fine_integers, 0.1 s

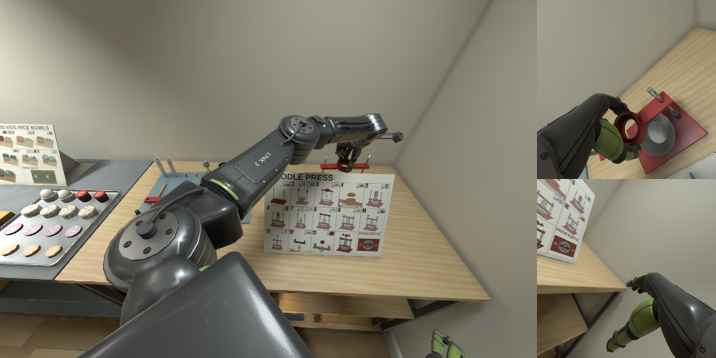R 368 -135 71, 58 0 -81, 81 -2 58, 96, tips 15 -12 123, 21 106 124, 4 106 125, -13 107 122, -28 104 102. L 689 323 188, -14 -2 -99, -68 -73 11, 58, tips 16 -10 124, 24 -83 125, 6 -83 125, -10 -43 56, -22 -42 51. Base. Head 51 43. Camera 75 65 646, 46 58 -68, 78 -63 0
36780,-13511,7141,18807,18506,6038,9600,1494,-1208,12305,2112,10568,12423,395,10635,12531,-1255,10672,12162,-2815,10438,10222,68927,32346,18815,28508,-11351,-1842,5801,1555,-1019,12439,2407,-8303,12508,644,-8338,12544,-1003,-4251,5606,-2191,-4160,5079,0,0,0,8951,7423

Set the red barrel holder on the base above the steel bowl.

36786,-13507,7142,18813,18509,6038,9600,1492,-1200,12307,2112,10562,12425,393,10631,12533,-1256,10666,12164,-2815,10434,10224,68973,32369,15189,28541,-11323,-1826,4310,1818,-3794,11950,2199,-6885,12372,590,-7026,12285,-1049,-4200,5665,-2144,-4165,5109,-4,7,3,8922,7409
